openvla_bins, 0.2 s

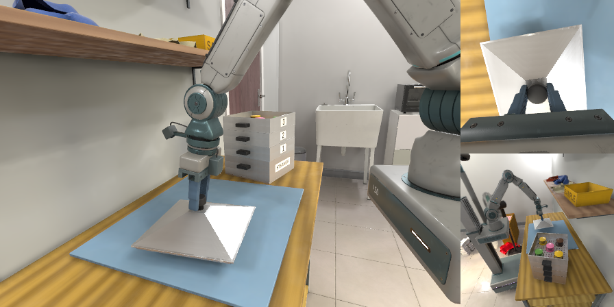R -73 107 577, -11 94 32, 35 -26 90, 33. Camera 382, -4 -96 -27

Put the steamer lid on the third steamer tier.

136 95 146 128 134 129 2
